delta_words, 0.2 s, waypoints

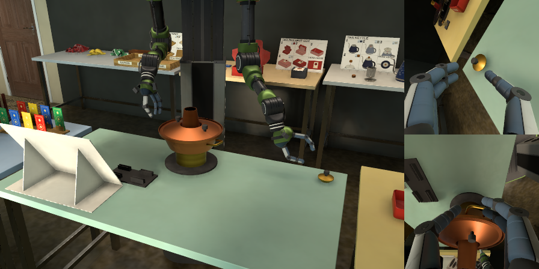R -222 536 1499, 20 97 -15, 41 6 91, 38, tips 0 -28 145, 12 27 147, -12 27 147. L 415 630 1259, 77 51 -37, -61 77 -20, 48, tips 0 33 146, 12 -32 146, -12 -32 147. Base. Camera 736, 0 40 92, 100 1 0

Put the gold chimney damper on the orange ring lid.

R right 0 open 1t500499500i500500500m500500500 L right 33 down 8 away 5 tipnear 8 ccw 25 tipleft 14 close 1t500500500i500500500m500500500 B500500500
